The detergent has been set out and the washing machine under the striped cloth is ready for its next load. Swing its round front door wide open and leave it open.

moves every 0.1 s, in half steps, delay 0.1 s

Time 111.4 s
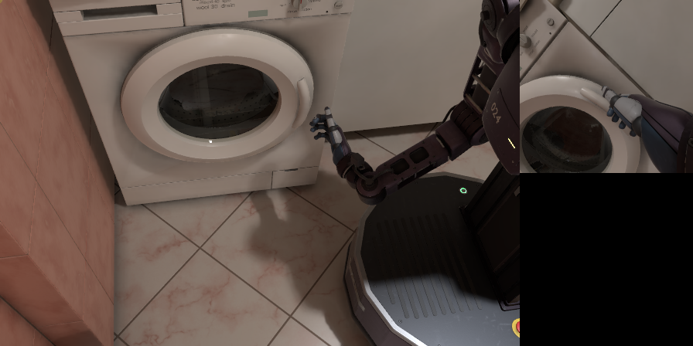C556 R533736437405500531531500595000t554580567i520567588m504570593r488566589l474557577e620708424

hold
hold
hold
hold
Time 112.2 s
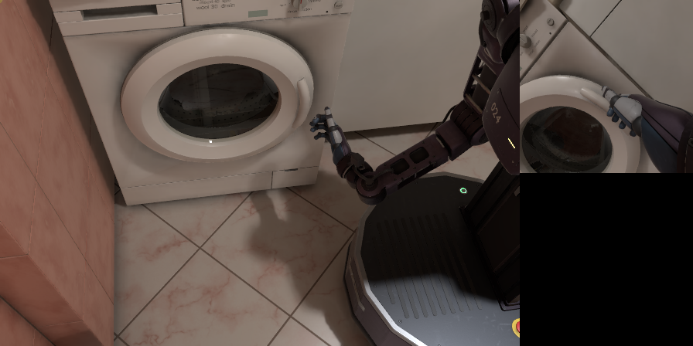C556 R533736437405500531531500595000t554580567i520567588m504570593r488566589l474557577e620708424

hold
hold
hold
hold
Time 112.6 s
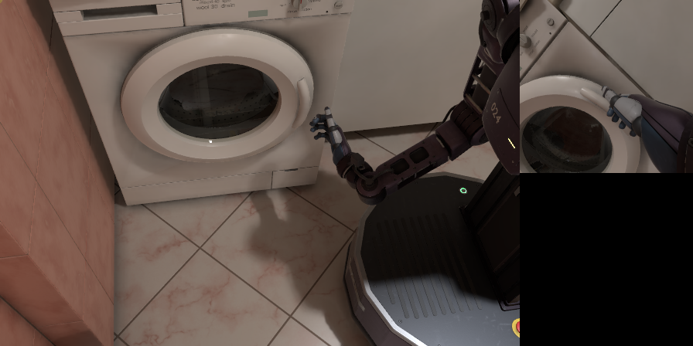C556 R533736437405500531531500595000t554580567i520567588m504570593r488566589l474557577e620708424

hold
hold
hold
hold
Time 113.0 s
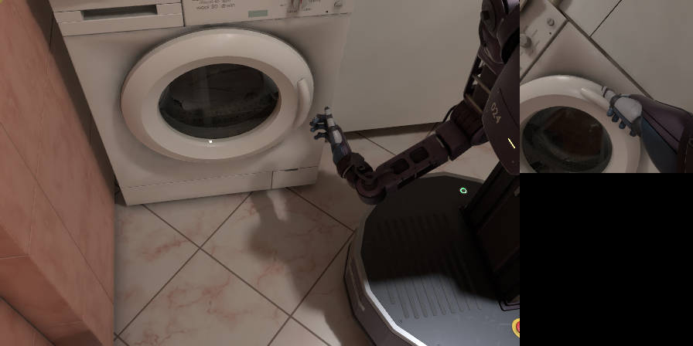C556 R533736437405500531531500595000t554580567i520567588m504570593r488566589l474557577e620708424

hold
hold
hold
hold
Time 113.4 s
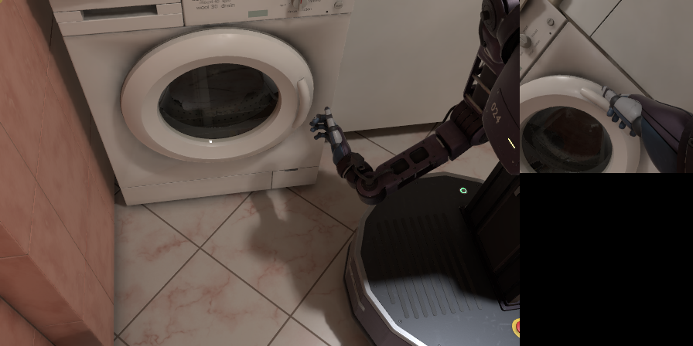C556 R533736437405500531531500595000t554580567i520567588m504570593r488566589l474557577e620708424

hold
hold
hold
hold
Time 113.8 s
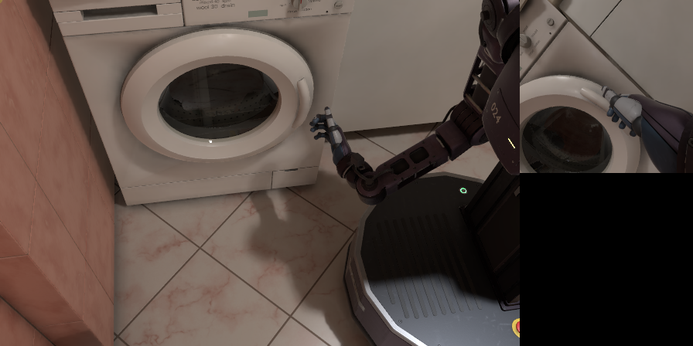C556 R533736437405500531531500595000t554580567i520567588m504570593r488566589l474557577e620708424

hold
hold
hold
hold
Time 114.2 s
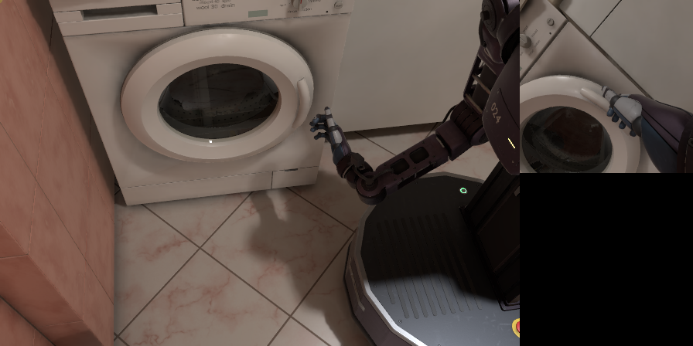C556 R533736437405500531531500595000t554580567i520567588m504570593r488566589l474557577e620708424

hold
hold
hold
hold
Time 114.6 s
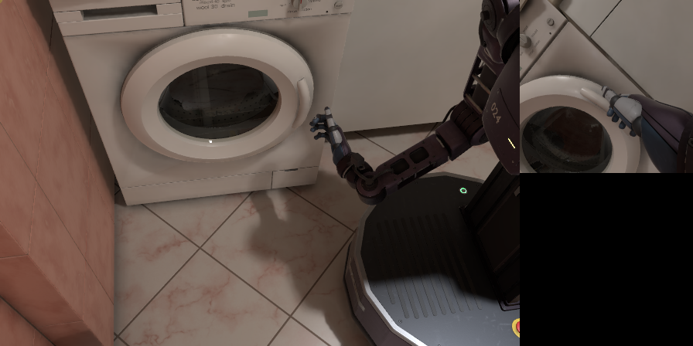C556 R533736437405500531531500595000t554580567i520567588m504570593r488566589l474557577e620708424

hold
hold
hold
hold
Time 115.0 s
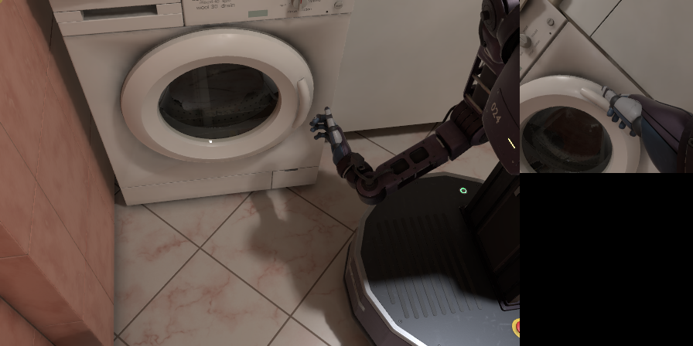C556 R533736437405500531531500595000t554580567i520567588m504570593r488566589l474557577e620708424

hold
hold
hold
hold
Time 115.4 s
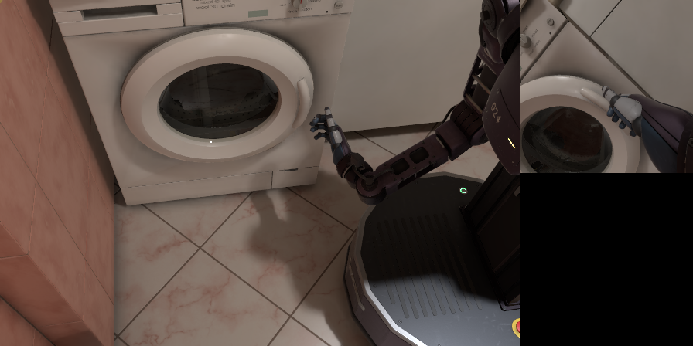C556 R533736437405500531531500595000t554580567i520567588m504570593r488566589l474557577e620708424

hold
hold
hold
hold
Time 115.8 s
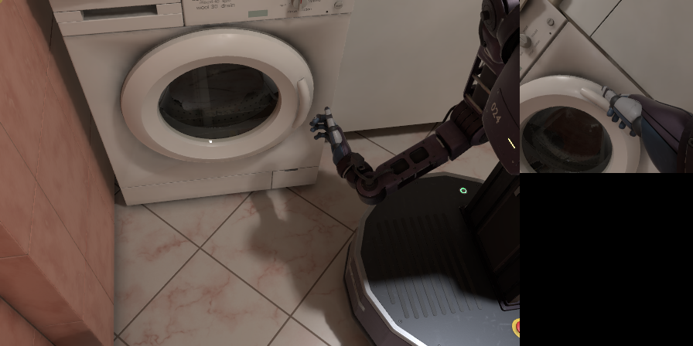C556 R533736437405500531531500595000t554580567i520567588m504570593r488566589l474557577e620708424

hold
hold
hold
hold
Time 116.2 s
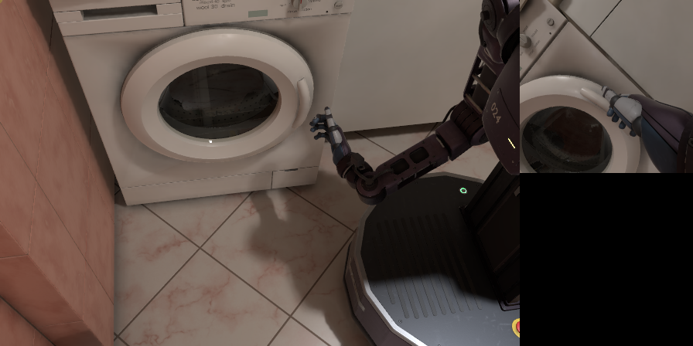C556 R533736437405500531531500595000t554580567i520567588m504570593r488566589l474557577e620708424

hold
hold
hold
hold
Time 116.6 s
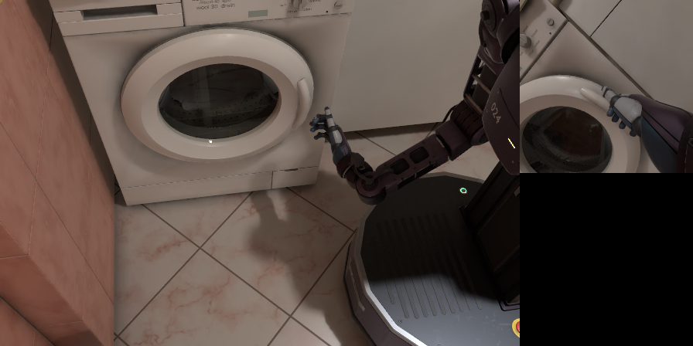C556 R533736437405500531531500595000t554580567i520567588m504570593r488566589l474557577e620708424

hold
hold
hold
hold
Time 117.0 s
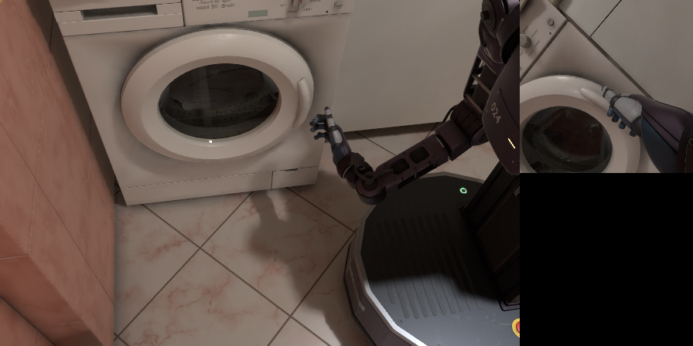C556 R533736437405500531531500595000t554580567i520567588m504570593r488566589l474557577e620708424

hold
hold
hold
hold
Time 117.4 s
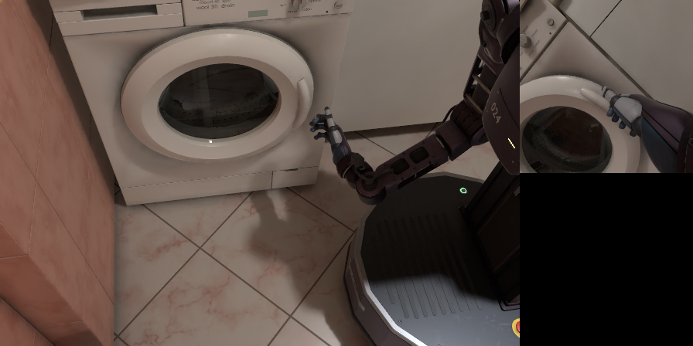C556 R533736437405500531531500595000t554580567i520567588m504570593r488566589l474557577e620708424

hold
hold
hold
hold
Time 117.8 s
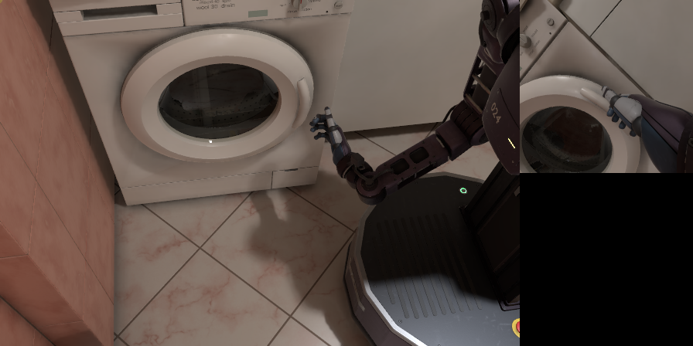C556 R533736437405500531531500595000t554580567i520567588m504570593r488566589l474557577e620708424

hold
hold
hold
hold
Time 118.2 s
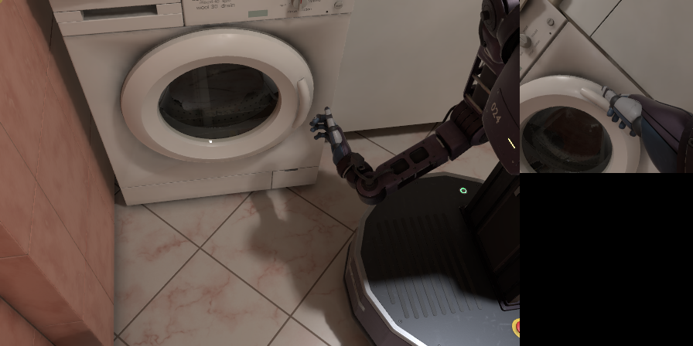C556 R533736437405500531531500595000t554580567i520567588m504570593r488566589l474557577e620708424

hold
hold
hold
hold
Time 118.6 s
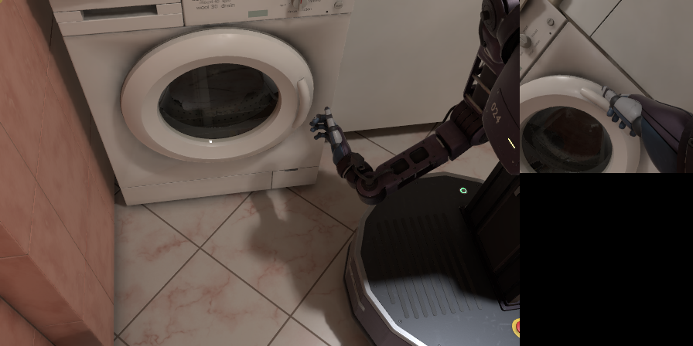C556 R533736437405500531531500595000t554580567i520567588m504570593r488566589l474557577e620708424

hold
hold
hold
hold
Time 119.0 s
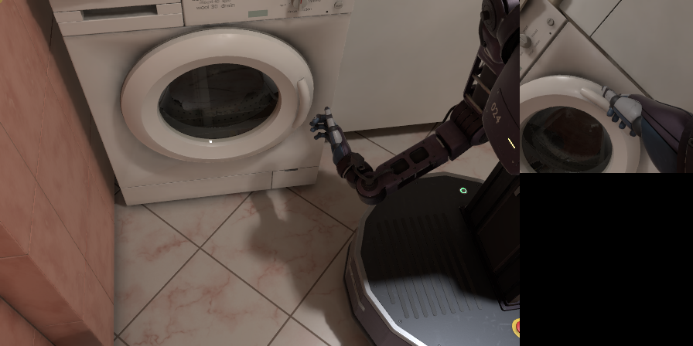C556 R533736437405500531531500595000t554580567i520567588m504570593r488566589l474557577e620708424

hold
hold
hold
hold
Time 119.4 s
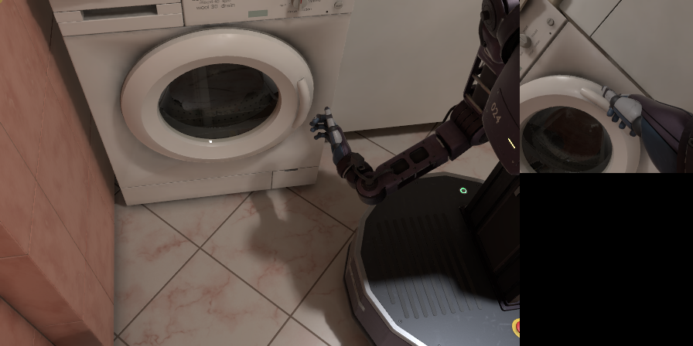C556 R533736437405500531531500595000t554580567i520567588m504570593r488566589l474557577e620708424

hold
hold
hold
hold
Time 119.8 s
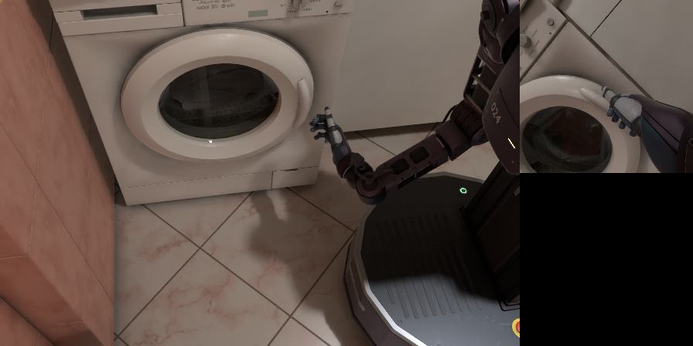C556 R533736437405500531531500595000t554580567i520567588m504570593r488566589l474557577e620708424

hold
hold
hold
hold
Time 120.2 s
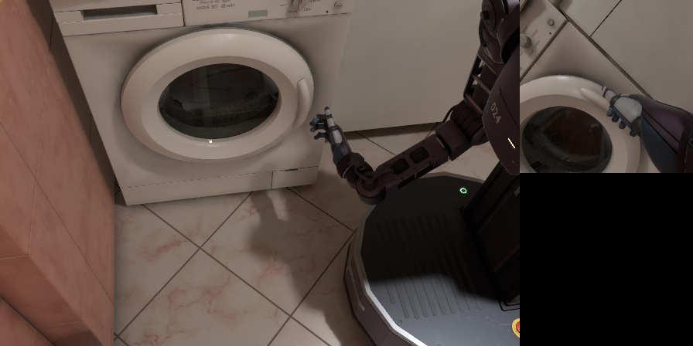C556 R533736437405500531531500595000t554580567i520567588m504570593r488566589l474557577e620708424

hold
hold
hold
hold
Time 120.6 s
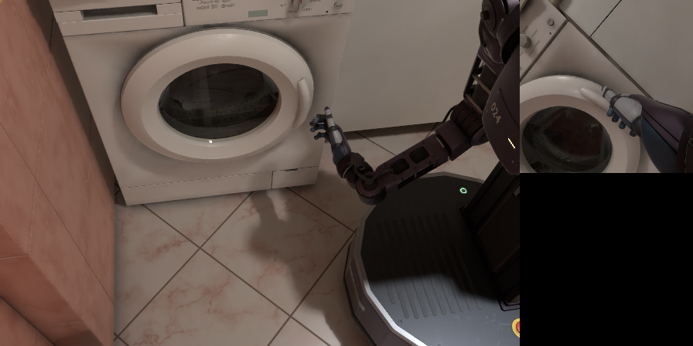C556 R533736437405500531531500595000t554580567i520567588m504570593r488566589l474557577e620708424

hold
hold
hold
hold
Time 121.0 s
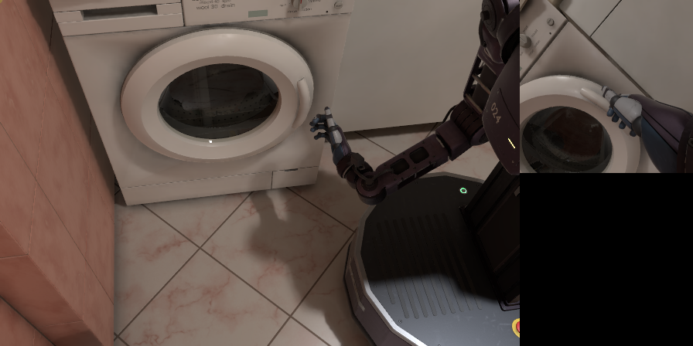C556 R533736437405500531531500595000t554580567i520567588m504570593r488566589l474557577e620708424

hold
hold
hold
hold
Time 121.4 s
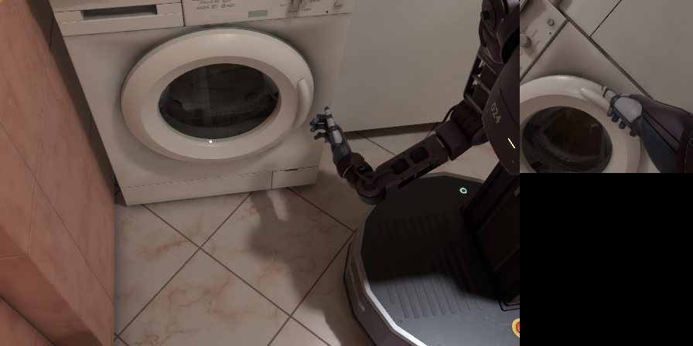C556 R533736437405500531531500595000t554580567i520567588m504570593r488566589l474557577e620708424

hold
hold
hold
hold
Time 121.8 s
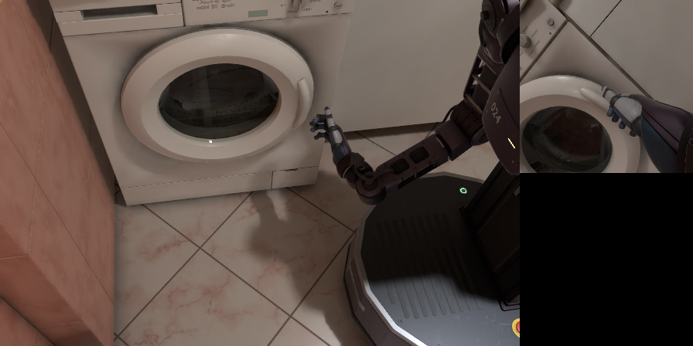C556 R533736437405500531531500595000t554580567i520567588m504570593r488566589l474557577e620708424

hold
hold
hold
hold
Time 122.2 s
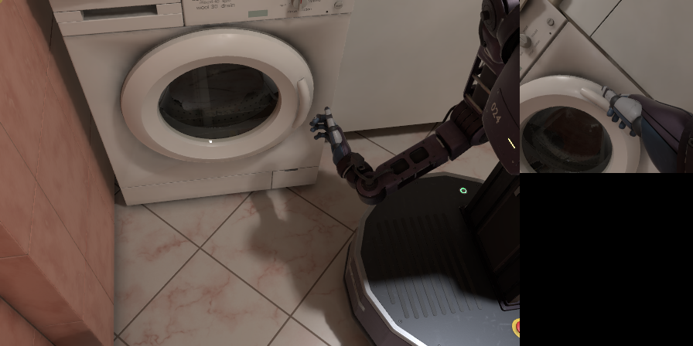C556 R533736437405500531531500595000t554580567i520567588m504570593r488566589l474557577e620708424

hold
hold
hold
hold
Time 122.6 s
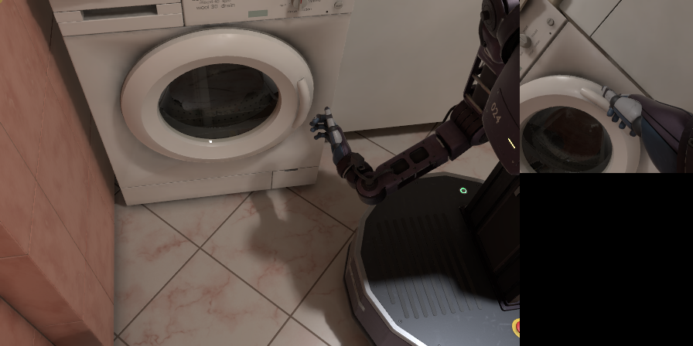C556 R533736437405500531531500595000t554580567i520567588m504570593r488566589l474557577e620708424

hold
hold
hold
hold
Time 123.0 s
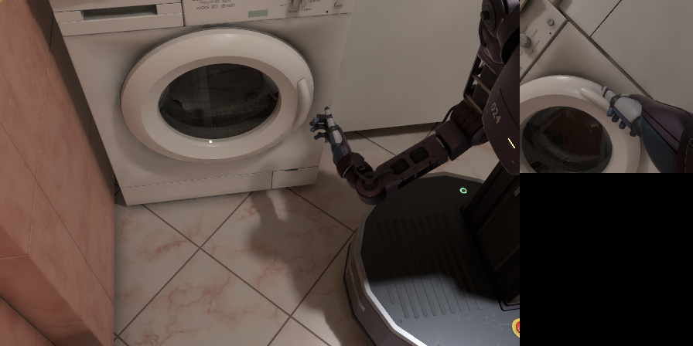C556 R533736437405500531531500595000t554580567i520567588m504570593r488566589l474557577e620708424

hold
hold
hold
hold
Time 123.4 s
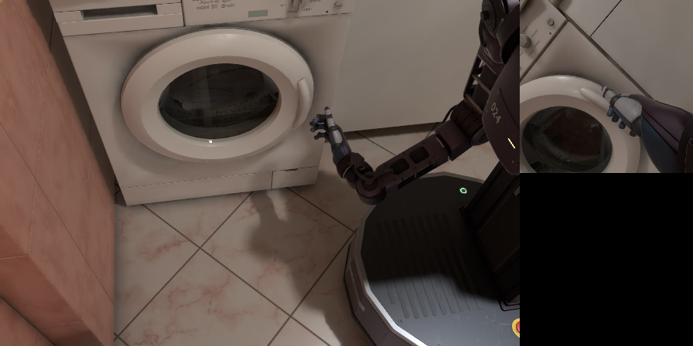C556 R533736437405500531531500595000t554580567i520567588m504570593r488566589l474557577e620708424

hold
hold
hold
hold
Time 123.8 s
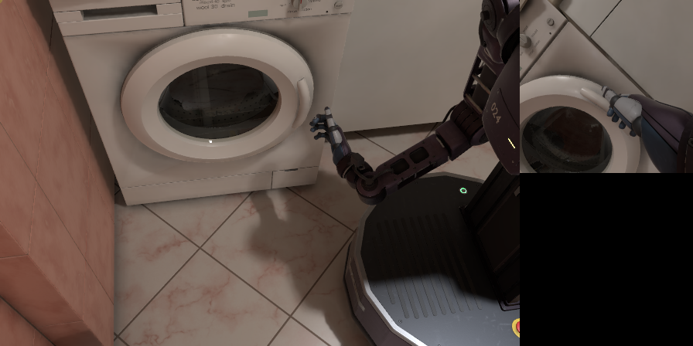C556 R533736437405500531531500595000t554580567i520567588m504570593r488566589l474557577e620708424

hold
hold
hold
hold
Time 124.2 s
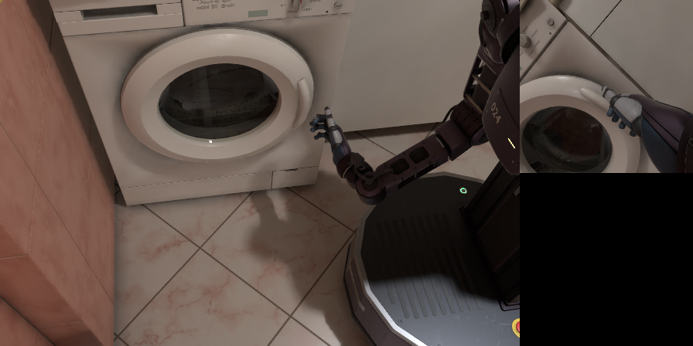C556 R533736437405500531531500595000t554580567i520567588m504570593r488566589l474557577e620708424

R506500534502516499500e503500477
R510500568502530499500e497502467
R506500576500538500500e481502471
R498500562500536500500e465504478
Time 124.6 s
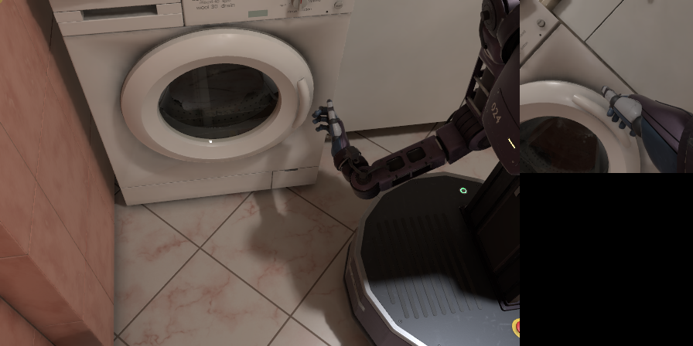C556 R534736446410500543543500590000t554580567i520567588m504570593r488566589l474557577e620709421

R491500545500530500500e462504482
R486500532499520498500e464504487
R482498519500510500500e472502495
R482500510500504500500
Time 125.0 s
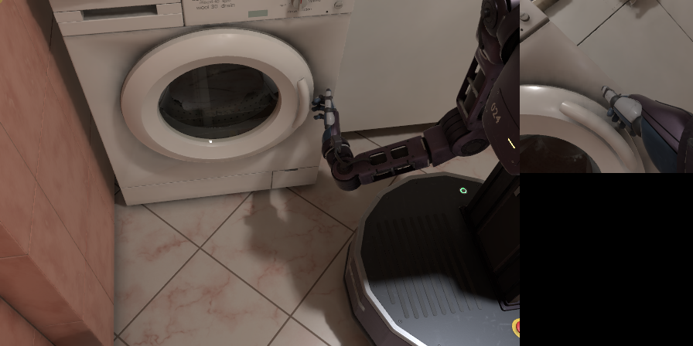C556 R533736455419500558558500581000t554580567i520567588m504570593r488566589l474557577e613709418

R482500503
R480500500
R477498497
R474498496m500500501
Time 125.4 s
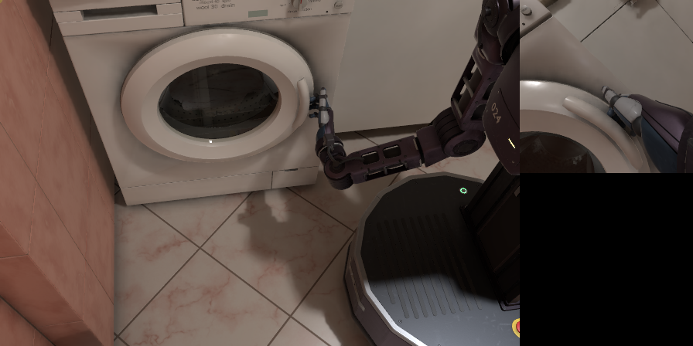C556 R530736456420500560560500580000t554580567i520567588m504571592r488567589l474557577e609710417

R475498498r501498500
Rm500499502
Rm500498503r501495500
Ri499496501r501494500
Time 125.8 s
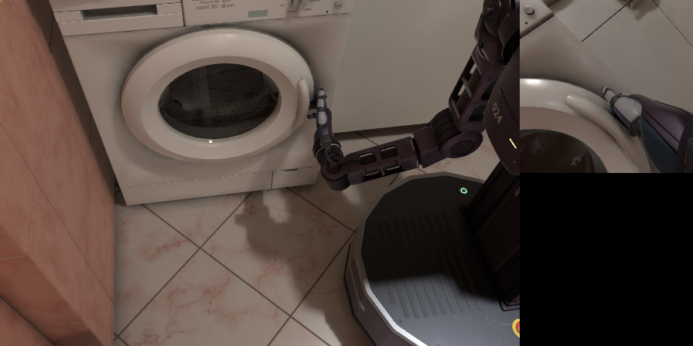C556 R529736455421501561561499579000t554580567i520570588m504573591r489570589l474557577e607709417

Rm500497504
Rm500496504r501493500
Ri499495500r500492499
Rm500496504r500491499
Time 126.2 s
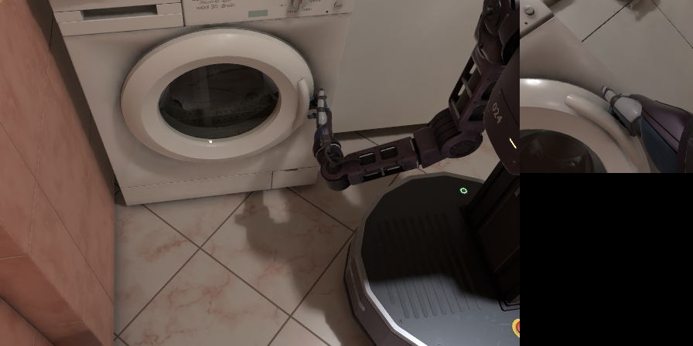C556 R529736455421501561561499579000t554580567i519570589m504572592r489569589l474557577e607709416

Ri499495499m500496504
Ri500494499r501491498
Rm500496504r501491498
Rr501490498
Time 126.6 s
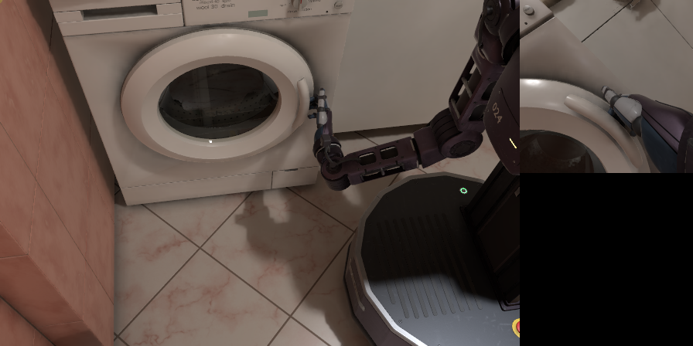C556 R530736456421501562562499579000t554580567i519569589m504571592r489568590l474557577e607709416

R472496497i500494498m500496505
R468496492r500490497
R468496487
R469496483r500489496
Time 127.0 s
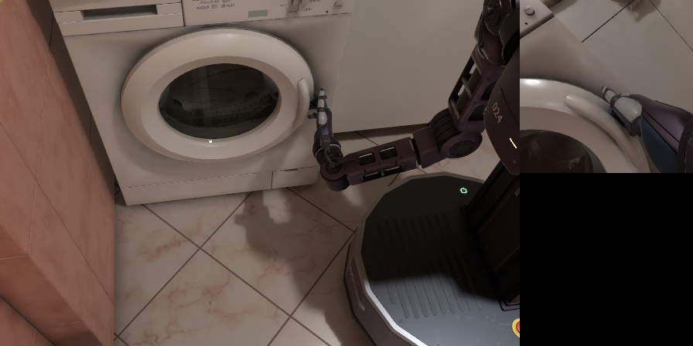C556 R530736455422501562562499578000t554580567i520570589m504572593r489569590l474557577e607709416

R469496479i499492498r501487496e486498487
R469496474e486498482
R470496476i499490497m500493503r501484495
Ri499488496m500491502
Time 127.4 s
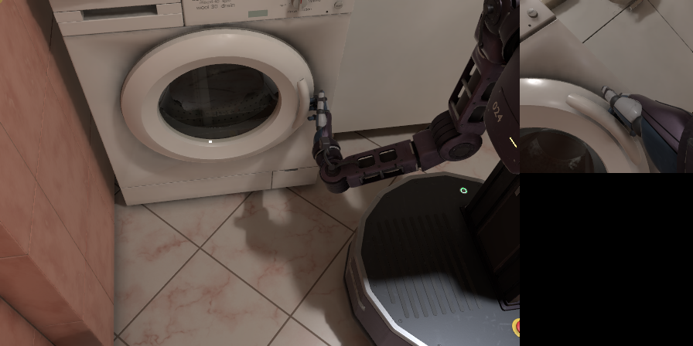C556 R529736454422501562562498578000t554580567i519573589m504575595r488573591l474557577e606709414

Ri499486496m500490501r501481494
Ri500485495m500489501r501480493
Ri500484495m500488500r502479492
R470496480i500483494m500487500
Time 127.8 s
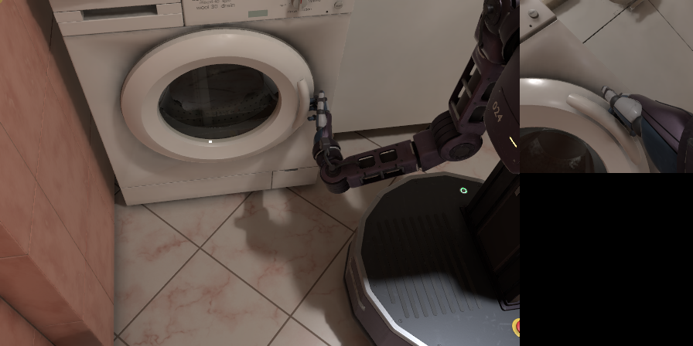C556 R529736454421501562562498579000t554580567i519573589m504575595r488572591l474557577e606709414

Rm500487500r501478491
R470496480i499482494m500487500r501477490
R499500498500500500500i499482493m500486499r501477489
Ri499481493m500486499r501476489
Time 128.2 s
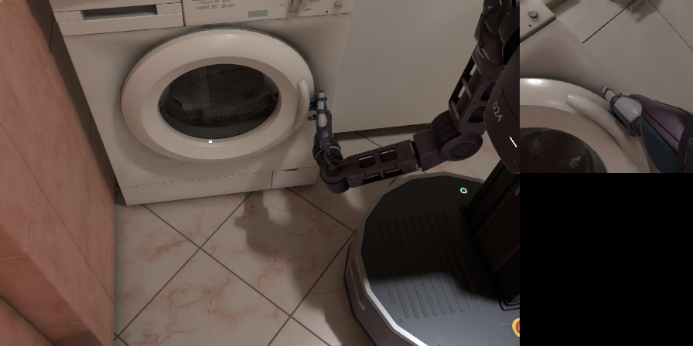C556 R530736454421501562562498579000t554580567i520571589m504573594r488571590l474557577e606709414

R492500491
Ri500495499r501500500
Ri500506504m500487497r500511507e496500491
Ri500509505m500487496r500512507
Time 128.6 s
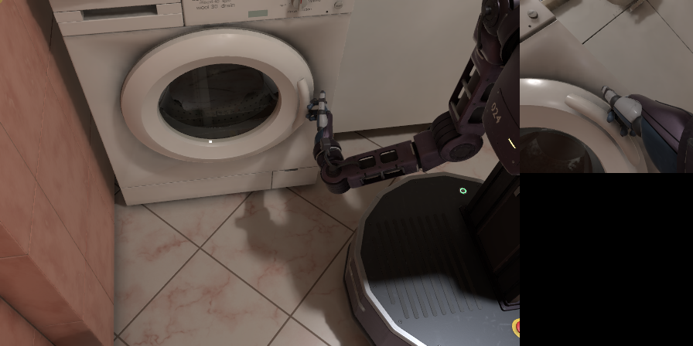C556 R530737454422501562562497578000t554580567i519554582m504573595r490551581l474557577e607709414

Ri500510505m500487496r499509505
Ri500509504m500487495r499508503
Ri501507504r499509503
Ri501507503m500487494r499509504
